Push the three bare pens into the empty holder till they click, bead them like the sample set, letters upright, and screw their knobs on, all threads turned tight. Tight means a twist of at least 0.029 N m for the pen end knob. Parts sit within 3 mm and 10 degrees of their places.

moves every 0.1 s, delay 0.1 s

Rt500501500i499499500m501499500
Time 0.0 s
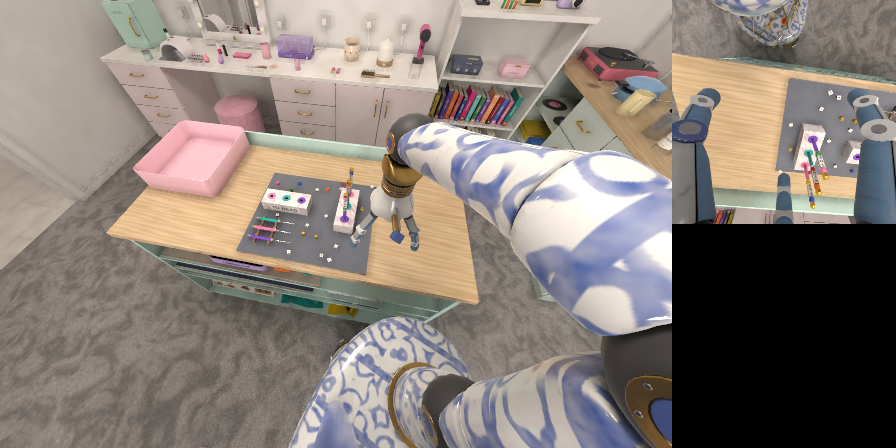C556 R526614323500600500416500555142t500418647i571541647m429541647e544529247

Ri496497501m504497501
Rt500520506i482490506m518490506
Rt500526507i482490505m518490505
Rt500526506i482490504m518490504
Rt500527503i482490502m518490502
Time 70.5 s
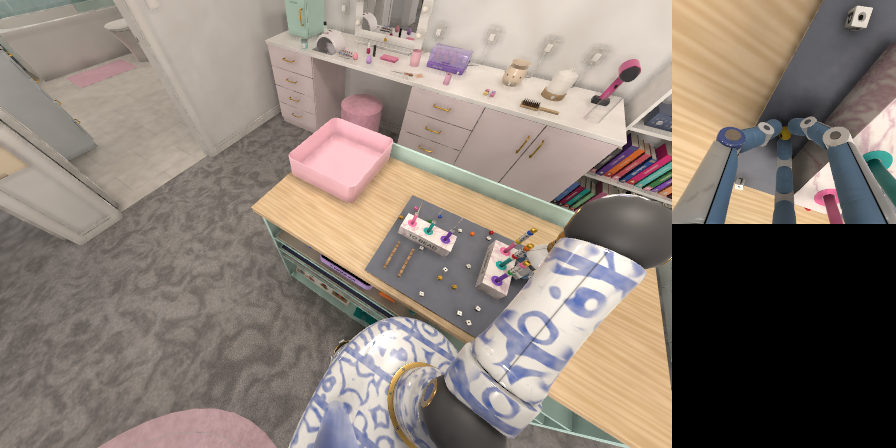C556 R647672319500600501418500557012t500489647i512507647m486509647e589561288

R500493497i494497497m508495497
R500486496499500499500t500504498m507496497
R498481490499500497500m506496497
R495479482498500495500e482481493
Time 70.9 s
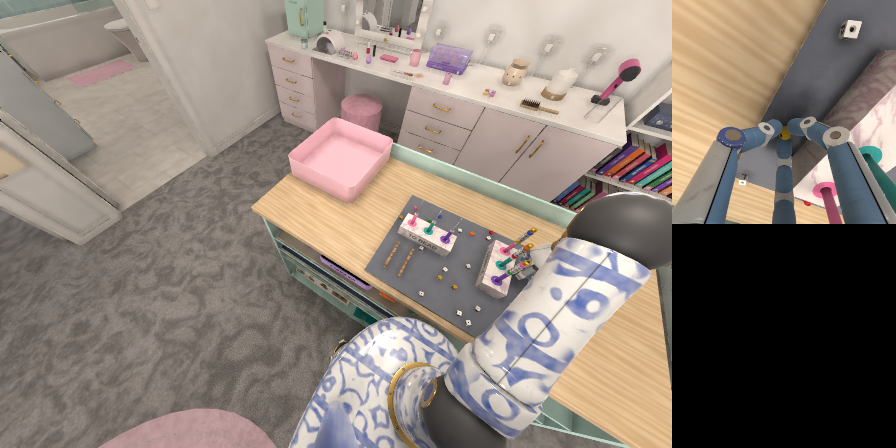C556 R647669318501600500418501557011t500489646i512506646m487508647e588559287

R492478474497500493500e476477491
R489479469496500492500t500505498e472474488
R487480464495500490500
R485482462495500490500
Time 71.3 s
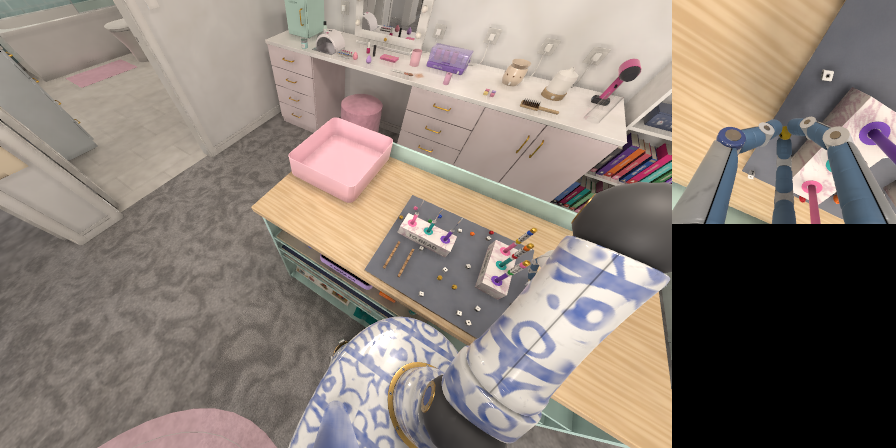C556 R644659306512599496418512556011t500489646i512506646m487508647e578550282

R482487465495500489500
R478495470495500489500
R472505476495500489500
R467513481495500489500
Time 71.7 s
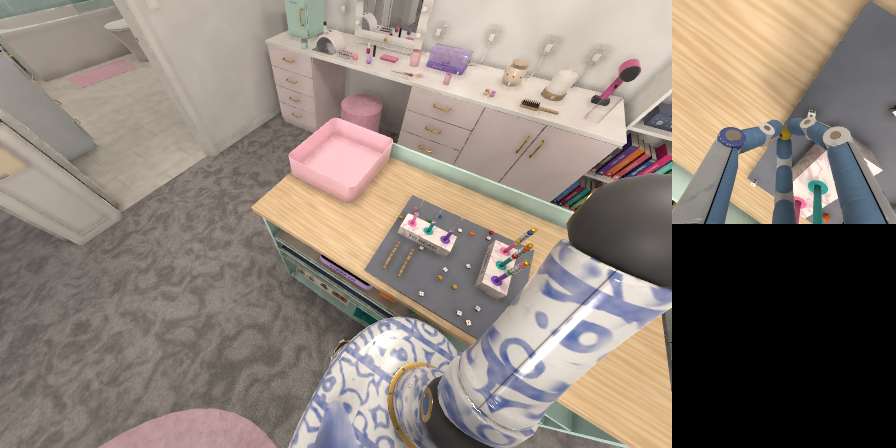C556 R636655291528596490422529555011t500489647i512506646m487508647e565540276

R463520485494500489500
R462522487495500490500
R466521489495500491500
R471517490496500492500
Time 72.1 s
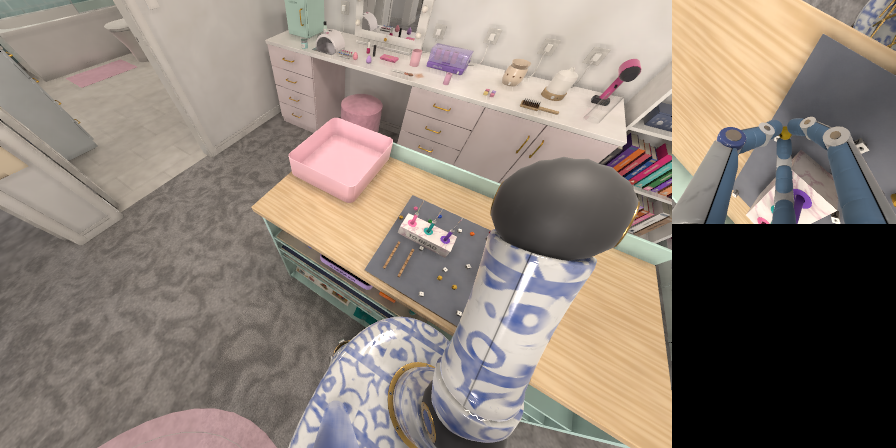C556 R621663285542589484427544553011t500489647i512506646m487508647e549542282

R479512494497500494500
R487508496498500496500
R494505497
hold
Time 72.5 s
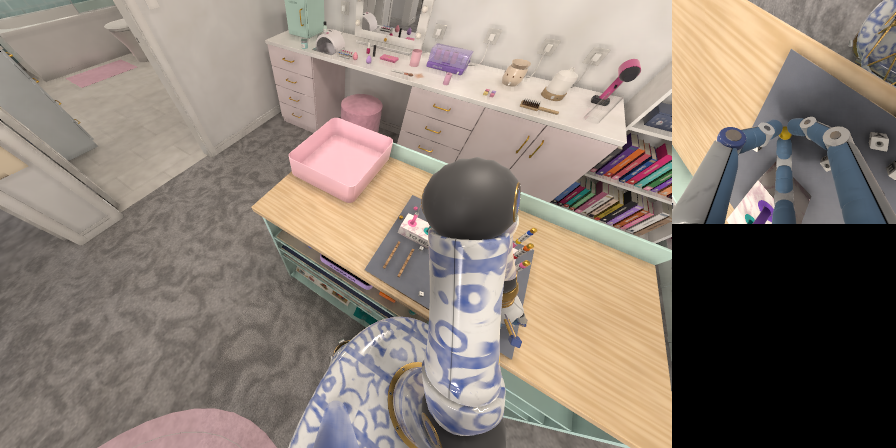C556 R614668282550585480431552551011t500489647i512506646m487508647e535549291

R500500500
hold
hold
R500501500499500497500
R499502500498500493500
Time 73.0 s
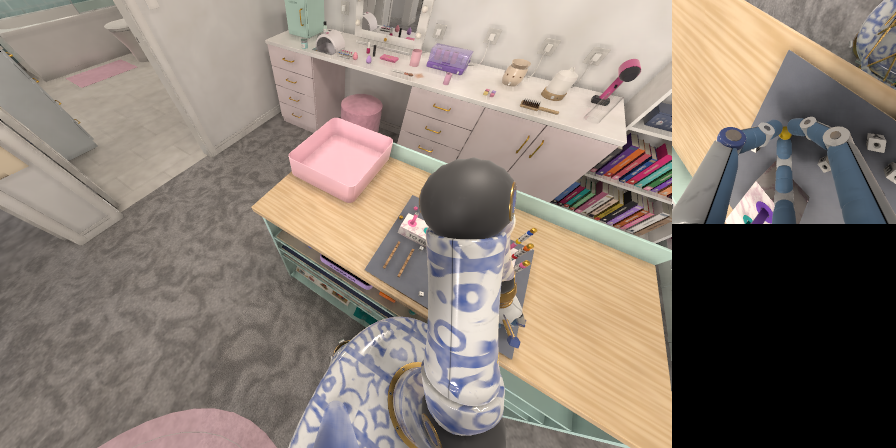C556 R614668282549585480431552551011t500489647i512506646m487508647e535549291

R498503501496500489500
R498504501495501486500
R498504501495500486500
R498503501497500489500
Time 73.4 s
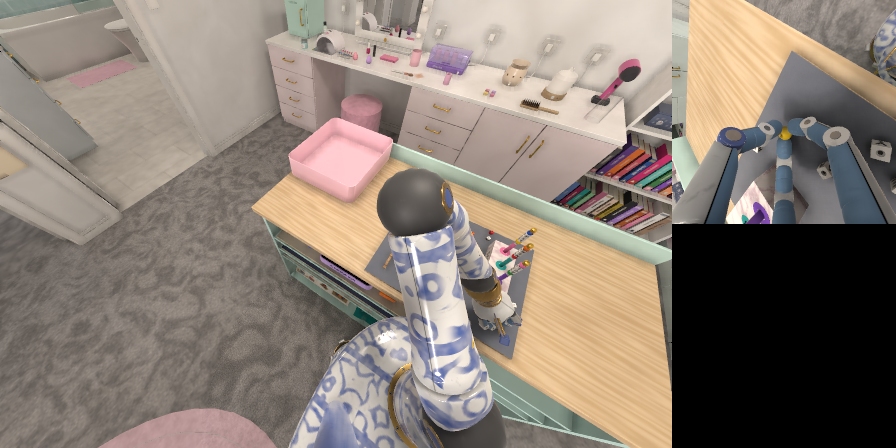C556 R613670282561576476440564548011t500489647i512506646m487508647e521561299

R500503500498500494500
R500504500
R500503500
hold
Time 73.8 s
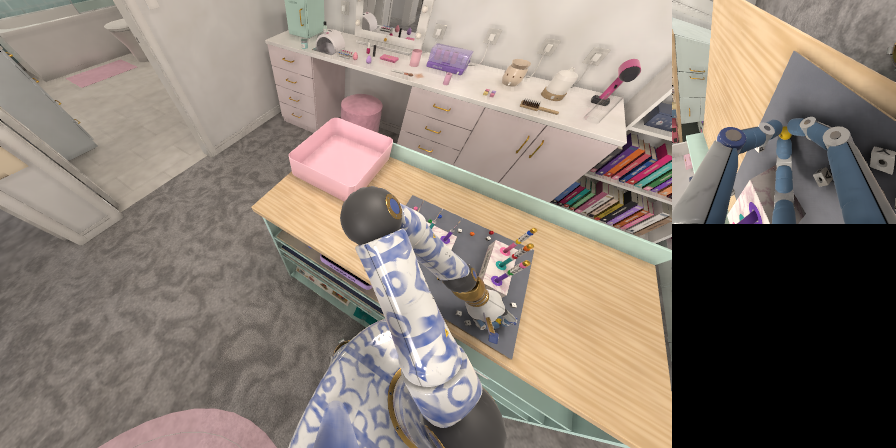C556 R613671282568568473447571546010t500489647i512506646m487508647e512572302

R500501500
hold
hold
hold
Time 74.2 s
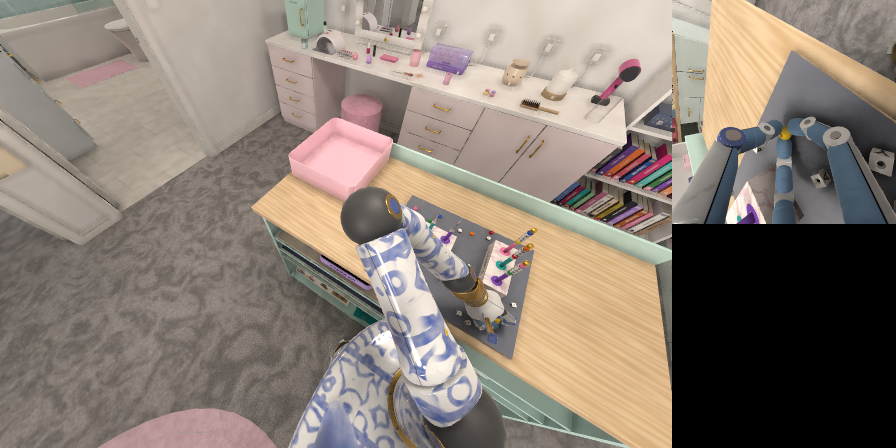C556 R613671282568568473446571546010t500489647i512506646m487508647e512572302

Rt500502499i497498499m503498499
Rt500501500i499500500m501500500
Rt500499500i501501500m499500500
Rt500498500i502501500m499501500
Rt500498500i503502500m498501500
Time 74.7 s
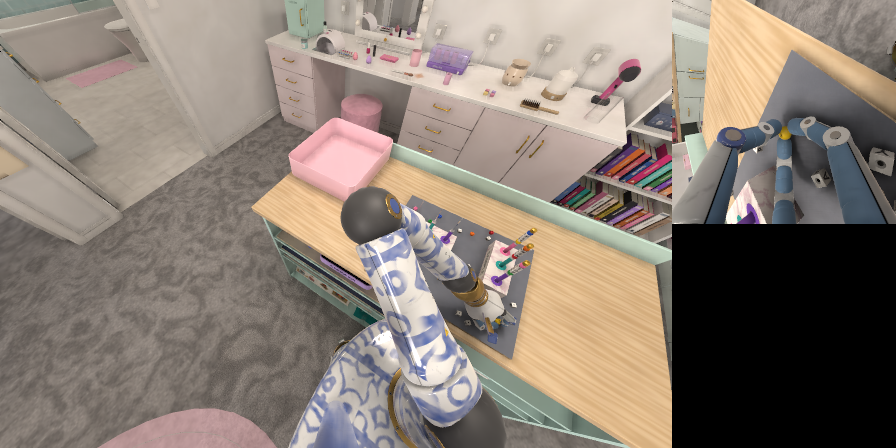C556 R613671282568568473446571546013t500488647i512507647m485509648e512572302

Rt500497500i503502500m498501500
Rt500493500i506504500m496502499
Ri507505500m498501499
Ri508505501
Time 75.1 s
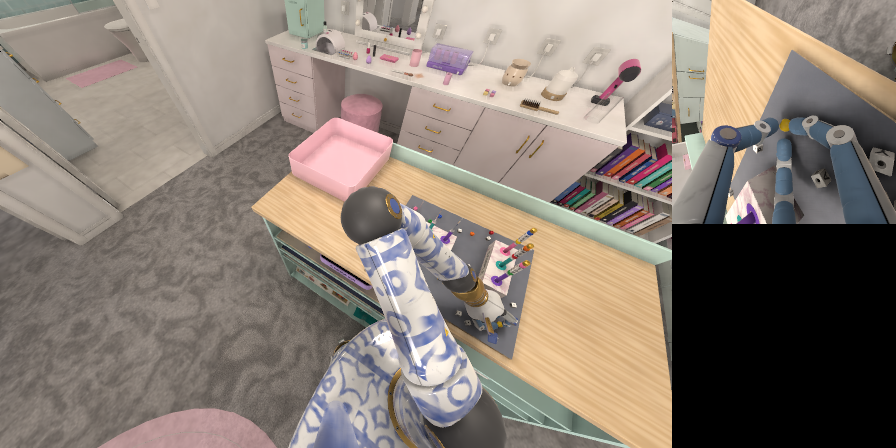C556 R613671282568568473446571546019t500483647i514508645m483510647e512572302

Ri507505502
Ri507505503
Ri507506503
Ri508506503
Ri508507504
hold
R500499499t500497500i512509504m498501500
R500498499i513510504
R500496499i513510503m498501500
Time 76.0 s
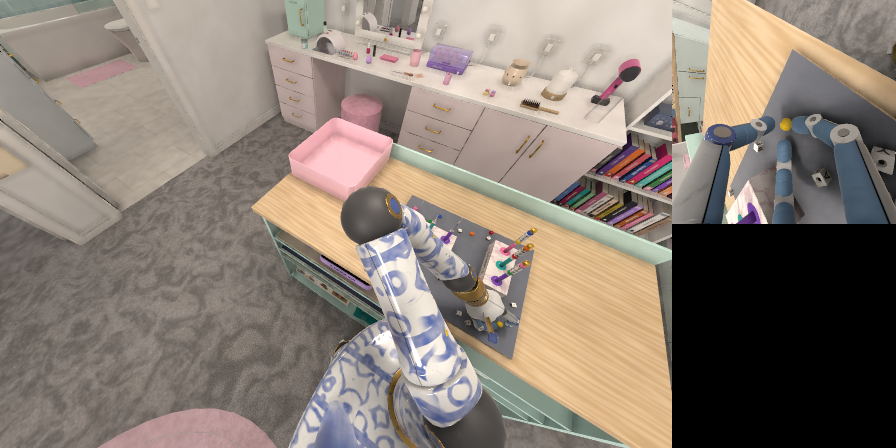C556 R613671282568568474446571545024t500480647i517509645m482510647e512572302

R500494499501500502500i512510503
R501493499502500505500
R502493498504500508500
R502494498505500512500i502502501
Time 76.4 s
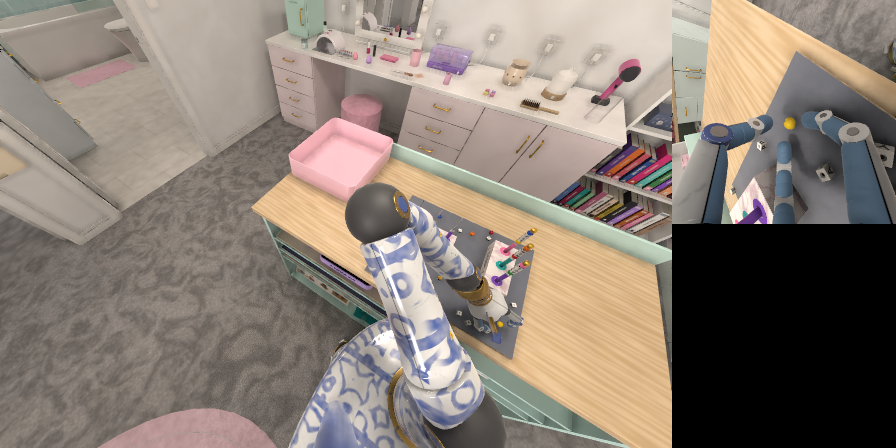C556 R613669282567570474445570546035t500477647i526516648m480511647e515567300

R502496498506501516500i494495499
R503498499506501517500i491493498
R503499499507500518500i491493498
R503499498507500518500e560468460
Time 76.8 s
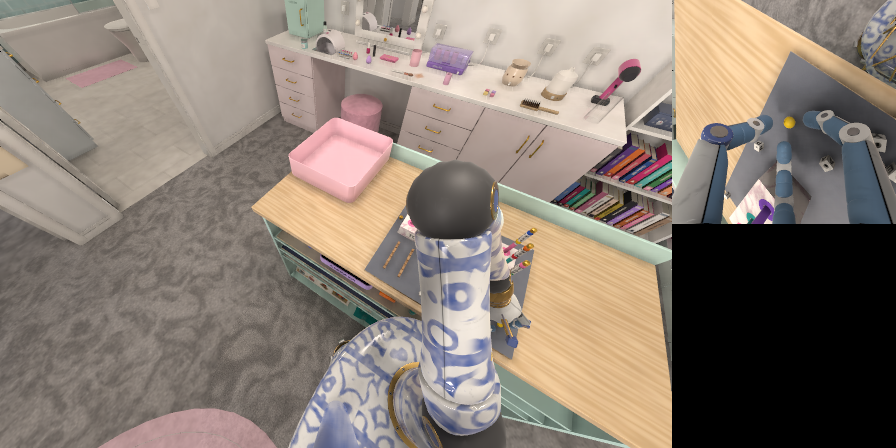C556 R614667282552583480433554551036t500477647i527517649m480511647e534549290

R504499498507500518500
R504499498507500518500
R504498498507500518500
R503498498507500518500
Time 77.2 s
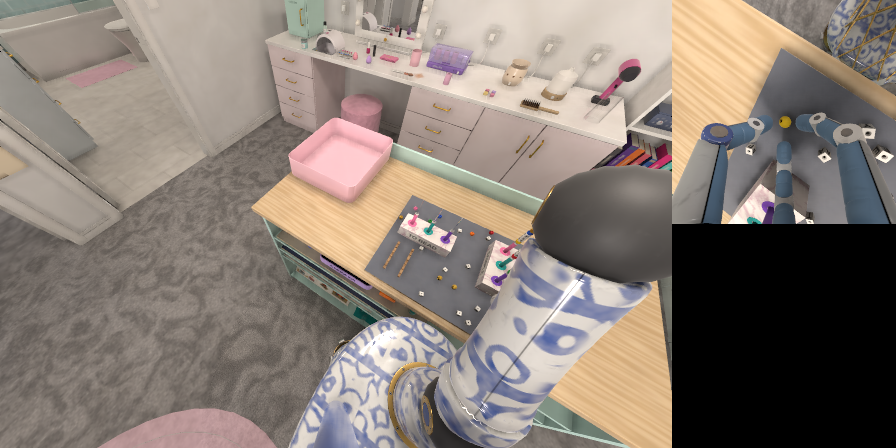C556 R614668281529595488422531555030t500477647i520512647m480511647e558538274

R503499499506501516500
R502500499505501512500
R501500499504500508500
R501500499503500505500
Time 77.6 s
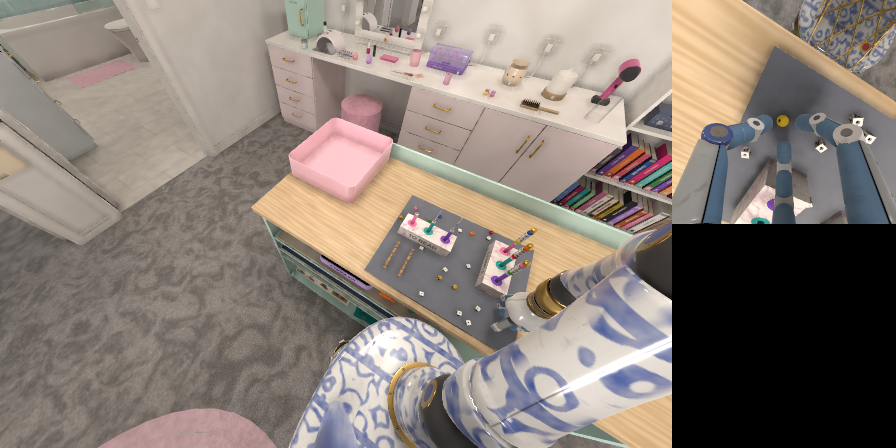C556 R615667281505600498418505557030t500477647i520512647m480511647e571537264

hold
R500500500
hold
hold
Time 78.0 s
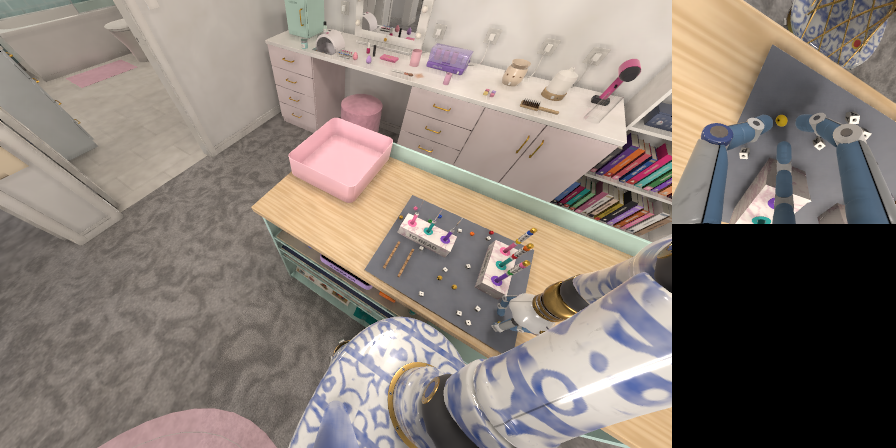C556 R615667281500600500418500557030t500477647i520512647m480511647e573537262

R500503499
R499507499
R499509500
R499510500e504505509
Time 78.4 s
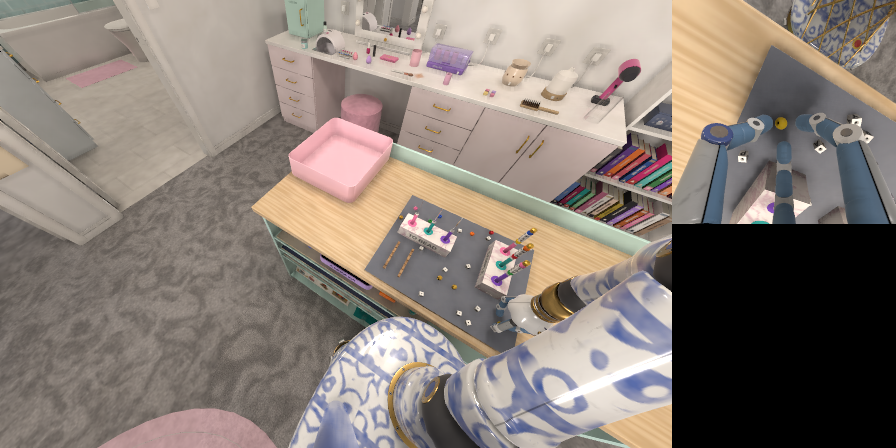C556 R615668281500600500418500557030t500477647i520512647m480511647e574537263

R499508500e503505508
R499505500e502503504
R498502501e501501501
R498500502
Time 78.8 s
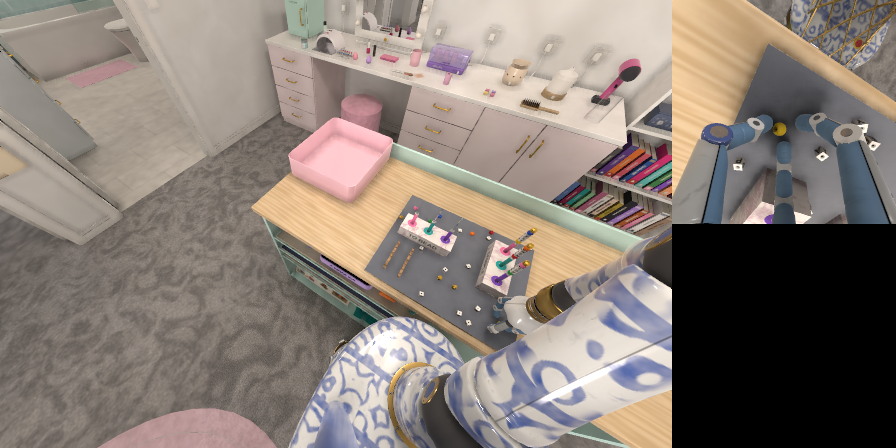C556 R615672281500600500418500557030t500477647i520512647m480511647e575539266

R498498502
R498498501
R498498501
R498498502
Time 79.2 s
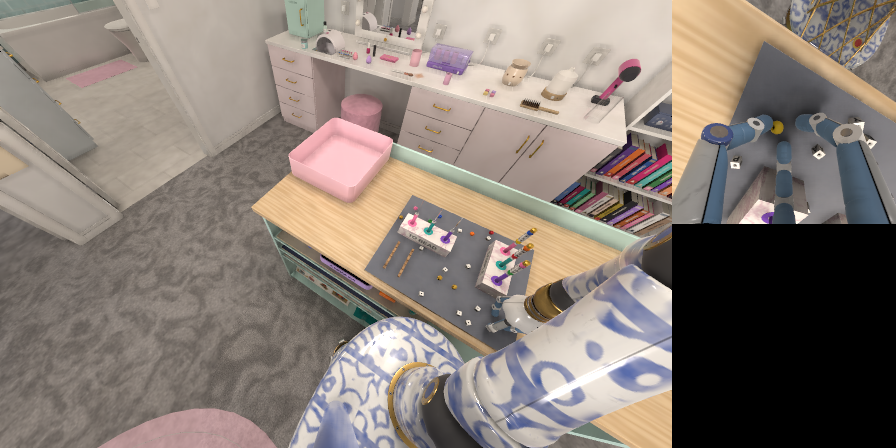C556 R614671282500600500418500557030t500477647i520512647m480511647e575539265

R498498502
R498498501
hold
R499499501
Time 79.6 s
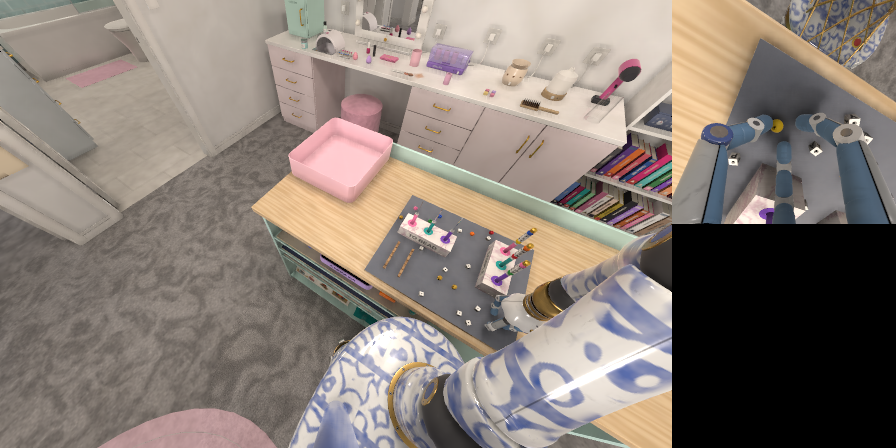C556 R613670282500600500418500557030t500477647i520512647m480511647e574538265

hold
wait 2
R501500499
R502501498
R503502498
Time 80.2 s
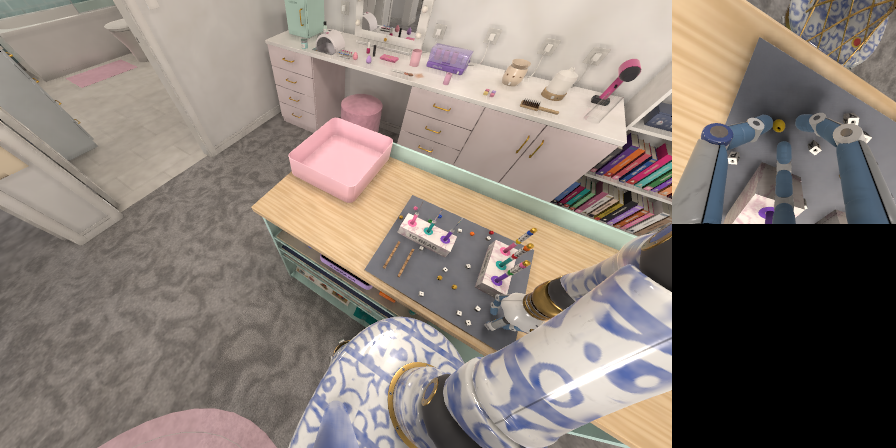C556 R613670283500600500418500557030t500477647i520512647m480511647e574538265

R503502498
R503502499
R502502499
hold
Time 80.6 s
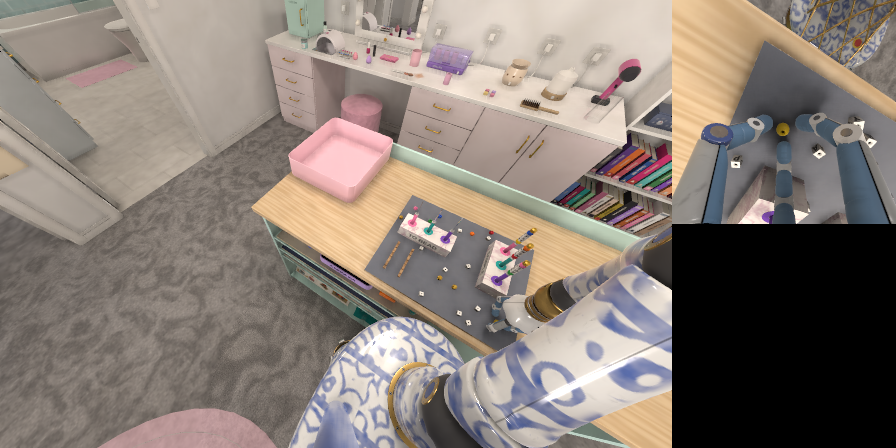C556 R614671282500600500418500557030t500477647i520512647m480511647e575539265

hold
hold
Rt500506500i495497500m505497500
hold
Rt500506500i495497500
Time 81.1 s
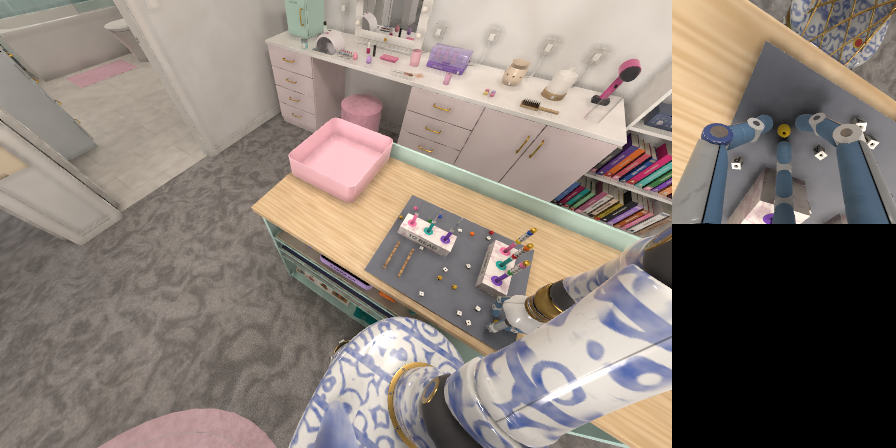C556 R614672282500600500418500557029t500478647i520511647m481511647e575539266

Rt500506500i495497500m505497500
Rt500506500i495497500m505497500
Rt500506500i495497500m505497500
Ri494497500m503498500
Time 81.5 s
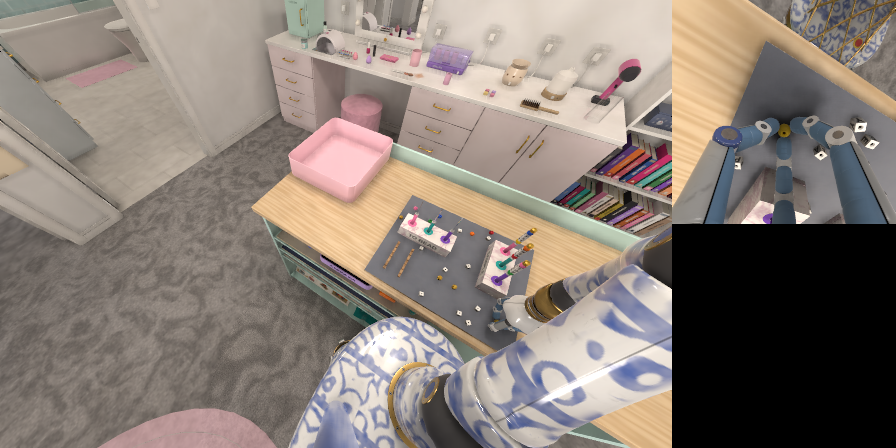C556 R614672282500600500418500557014t500486647i513508647m487508647e575539266

Rt500502498i498498498m502499498
R500501500t500501498
R500503500
R500503500i498499499m502499499
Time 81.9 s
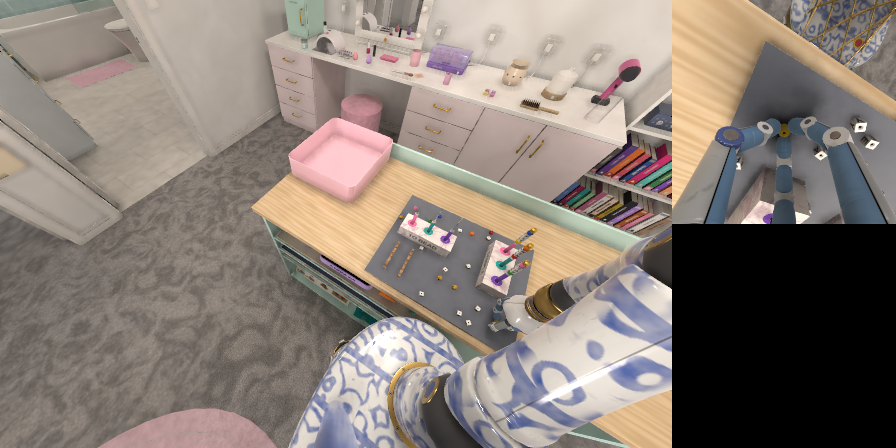C556 R614672282500600500418500557012t500487647i512507647m487507647e575539266

R500502500
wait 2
R499498501t500505498i494497497m506496497
R498494503t500506498i493497497m507496497
R495488508500502500500
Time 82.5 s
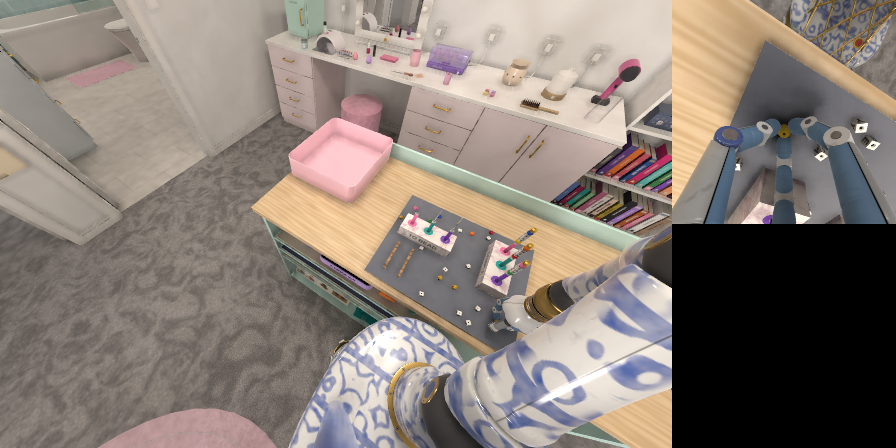C556 R614672282500600500418500557012t500487646i512507647m488507646e575539266

R491481514500503500500i494496497
R486475523500504500500m507496497
R482472531500506500500
R478471537500507500500
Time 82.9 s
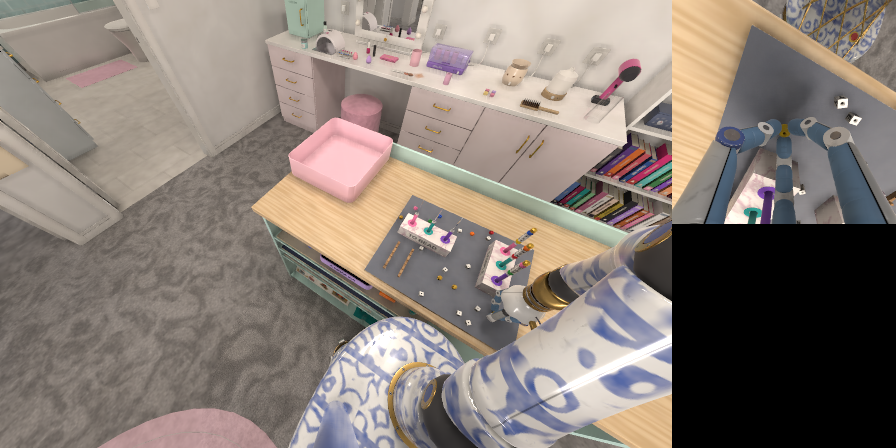C556 R610664288501600500420500560010t500488647i512507647m488507647e568536264

R476471539500508501500
R476471540500508501500
R476471540500508500500
R476470541501508500500
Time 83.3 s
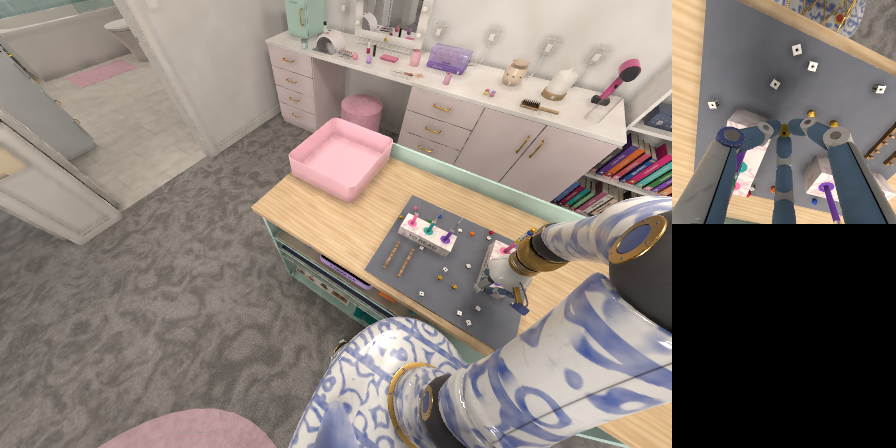C556 R601652304500600500428500569010t500488647i512507647m488507647e559533262

R475470541501508501500
R476471541501508501500
R476472540500508500500
R476471540500507500500
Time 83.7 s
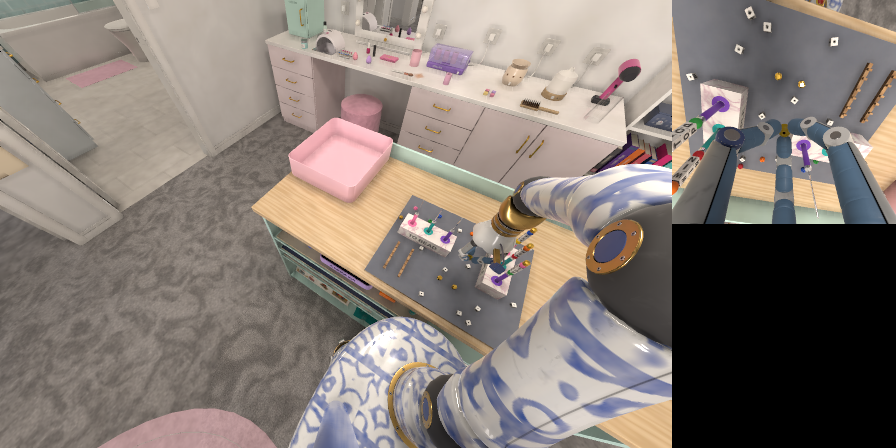C556 R590639321501600500436500577010t500488647i512507647m488507647e554532262

R476472541500507500500
R475476542501508501500
R474481542501508501500
R474487543501508500500e490512527
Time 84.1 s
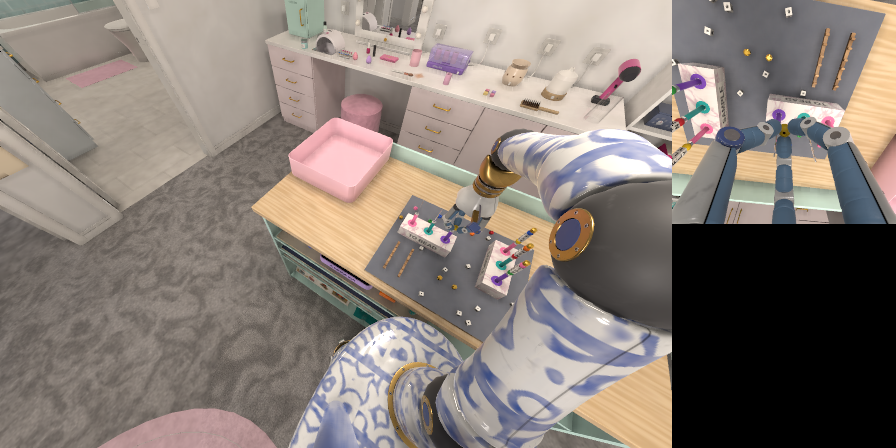C556 R581629336501600500444501583010t500488647i512507647m488507647e551534268

R474493544501507500500
R476498540501506500500
R481502532501505500500
R487504521501504500500
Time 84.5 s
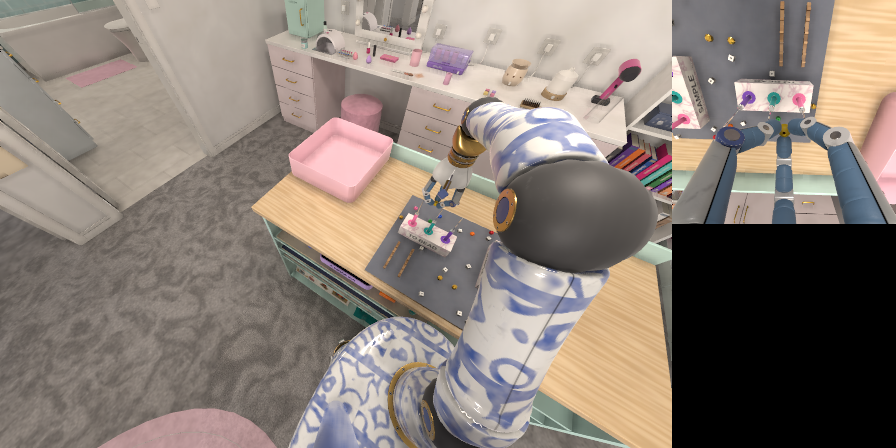C556 R569624356501600500454501589010t500488647i512507647m488507647e547540280

R492504513
R497503505
R500502502
hold
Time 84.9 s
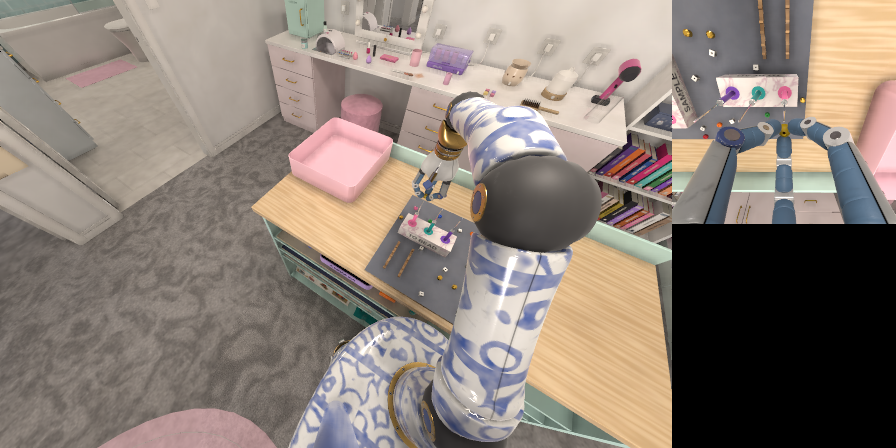C556 R565626362501600500457500590010t500488647i512507647m488507647e546543285

hold
hold
R500502499
R500504499499500499500m506495496
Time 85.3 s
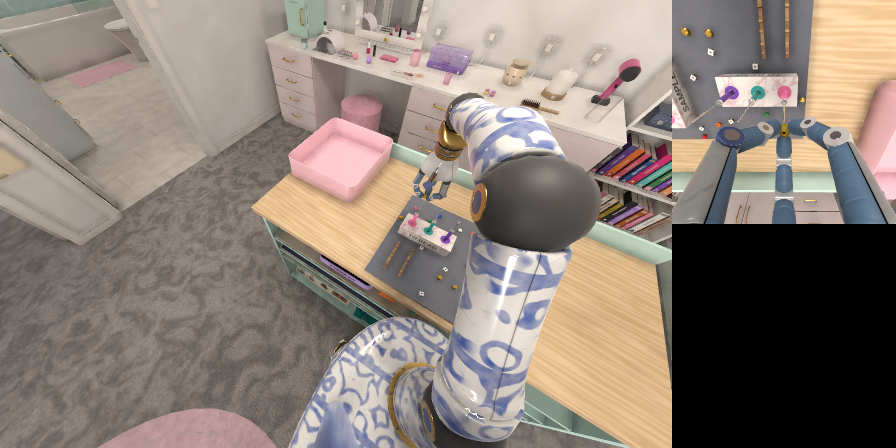C556 R565626362501600501457500590010t500488647i512507647m488507647e546543285

R500506500
R501507500499500498500
R501507500
R500507499
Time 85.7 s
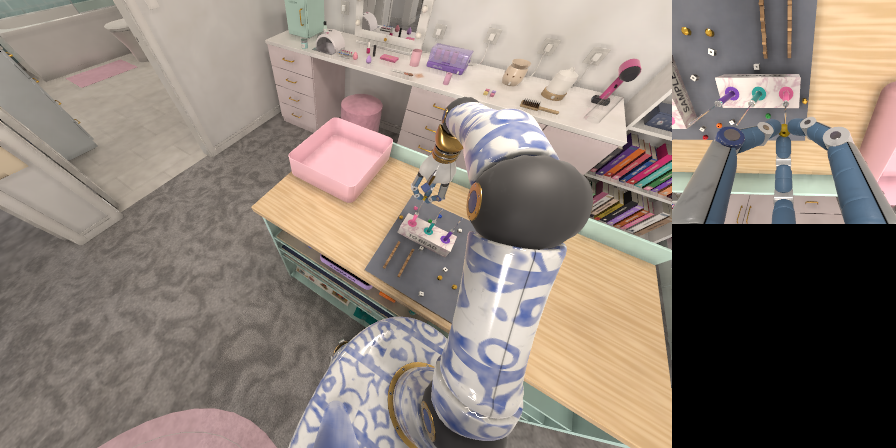C556 R565629362503600499457502590010t500488647i512507647m488506646e545544286

R500510499
R500514500m505498498
R500521500m504499499
R500524500i497498498m503499499
